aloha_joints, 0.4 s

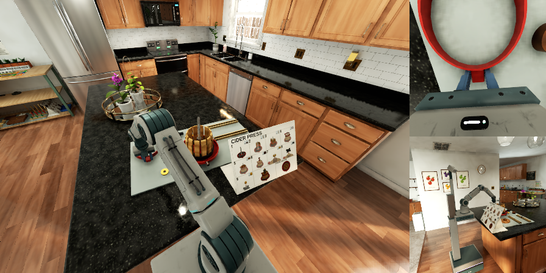R joints -8 53 4 78 -6 45 24, 682 109 23, 8 -1 -100, -15 -99 0, 32. Torso joints 614. Base. Head -31 41. Camera -4 107 718, 65 -39 -66, -51 -86 0
[-0.145, 0.927, 0.065, 1.361, -0.113, 0.785, 0.414, 0.29, 0.614, 0.000, 0.000, 0.000, -0.539, 0.715]

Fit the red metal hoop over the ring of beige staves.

[-0.141, 0.946, 0.065, 1.323, -0.112, 0.804, 0.407, 0.29, 0.613, 0.000, 0.000, 0.000, -0.538, 0.715]
